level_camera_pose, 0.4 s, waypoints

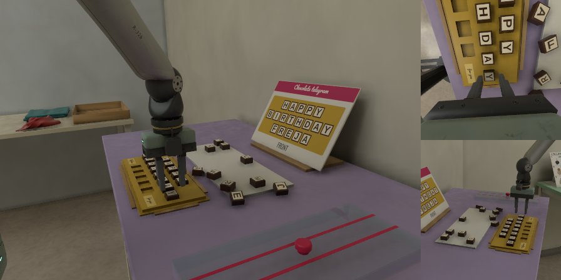R -99 275 628, 0 100 0, 92 0 39, 36. Camera 322, -1 27 96, 100 4 0
R475569407500600500592500539036

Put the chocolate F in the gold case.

R496566430500600500574500567036
